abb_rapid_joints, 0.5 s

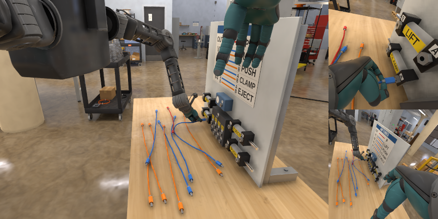R joints 107 62 -94 95 -53 75 148, 511 -244 513, -17 7 -98, 39 92 0, 96, tips 15 -12 123, 21 106 124, 4 106 125, -13 107 122. L joints 67 62 -128 98 -164 61 37, 439 478 42, 71 0 -70, 33 -88 34, 0, tips 19 -35 107, 19 -54 109, 6 -44 64, -10 -42 57. Torso joints 570. Base. Camera 478 -629 575, -22 90 -38, 97 24 0
T_ROB_R: MoveAbsJ [107.1,62.2,-93.9,94.7,-52.9,74.5,148.1], vmax, fine, tool0;
T_ROB_R: g_MoveTo 96.0;
T_ROB_R: Set_thumb [15.0,-12.1,123.1];
T_ROB_R: Set_index [21.1,105.7,124.2];
T_ROB_R: Set_middle [4.0,106.3,125.3];
T_ROB_R: Set_ring [-12.5,106.7,121.6];
T_ROB_L: MoveAbsJ [67.3,62.0,-128.5,97.5,-163.8,60.5,37.4], vmax, fine, tool0;
T_ROB_L: g_MoveTo 0.0;
T_ROB_L: Set_thumb [18.7,-35.4,106.9];
T_ROB_L: Set_index [18.7,-54.1,108.8];
T_ROB_L: Set_middle [6.4,-43.6,63.7];
T_ROB_L: Set_ring [-10.0,-42.2,56.8];
Set_torso [570.1];
Set_base [0.0,0.0,0.0];

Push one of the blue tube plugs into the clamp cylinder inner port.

T_ROB_R: MoveAbsJ [107.1,61.9,-93.9,94.3,-52.8,74.5,148.0], vmax, fine, tool0;
T_ROB_R: Set_thumb [14.9,-12.0,123.1];
T_ROB_L: MoveAbsJ [68.2,63.0,-123.9,96.3,-154.8,59.8,28.0], vmax, fine, tool0;
T_ROB_L: Set_thumb [20.7,-59.4,90.8];
T_ROB_L: Set_index [23.6,-32.5,91.6];
T_ROB_L: Set_middle [6.4,-44.3,63.4];
T_ROB_L: Set_ring [-10.0,-42.8,56.0];
